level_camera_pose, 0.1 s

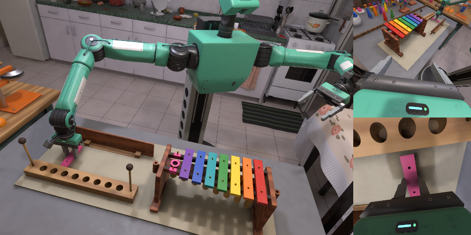R -404 780 693, 0 100 -1, -99 0 17, 31. L 600 453 733, -76 59 -29, -36 0 93, 110. Base. Camera 811, 6 60 80, 100 -10 0
R399695423500600499401500517031 L650613433424559471464500593110 B500500500

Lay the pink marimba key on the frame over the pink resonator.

R400686423500600500401500517025
